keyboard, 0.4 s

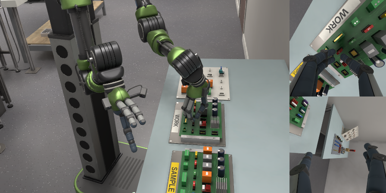R -67 530 635, 36 41 -84, 16 -91 -38, 126, tips 0 -75 146, 12 74 147, -12 74 147. L 131 725 959, -13 99 -10, 85 16 51, 12, tips 0 15 145, 12 -14 147, -12 -13 147. Base. Camera 787, -4 54 84, 100 8 0

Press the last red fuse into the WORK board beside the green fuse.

L> a10 r3 s1 k1 e2 l2 x1
